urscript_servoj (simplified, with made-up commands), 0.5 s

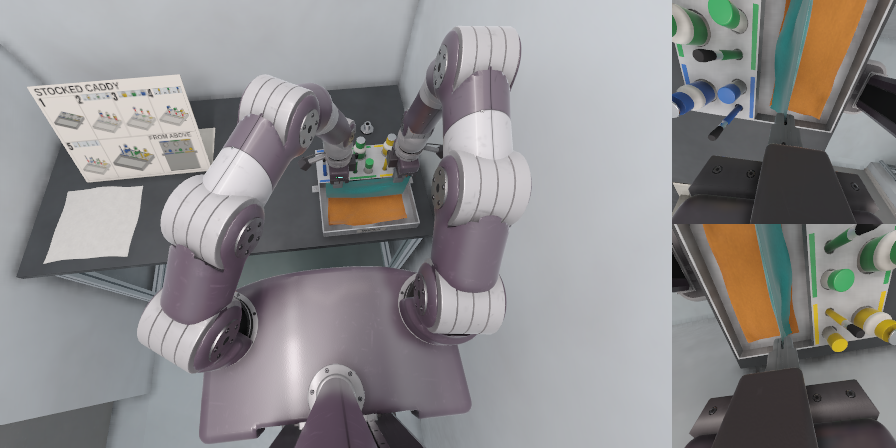R joints 7 45 15 100 1 20 -98, 458 -236 122, 2 0 -100, 100 1 2, 2. L joints -32 49 20 77 -1 33 -57, 457 -57 122, 2 0 -100, -100 0 -2, 2. Torso joints 801. Base. Head -6 66. Camera 3 -8 854, 40 -4 -91, -10 -100 0
right: servoj([0.1185, 0.7806, 0.2615, 1.7370, 0.0094, 0.3436, -1.7104])
right: rq_move(250)
left: servoj([-0.5601, 0.8555, 0.3546, 1.3416, -0.0204, 0.5709, -0.9977])
left: rq_move(250)
set_torso([0.801])
set_base([0.000, 0.000, 0.0000])
set_head([-0.0990, 1.1510])

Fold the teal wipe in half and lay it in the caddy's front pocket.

right: servoj([0.1319, 0.7543, 0.3432, 1.8301, 0.0509, 0.1526, -1.7646])
right: rq_move(255)
left: servoj([-0.6030, 0.8153, 0.4323, 1.4305, -0.0778, 0.4135, -0.9020])
left: rq_move(255)
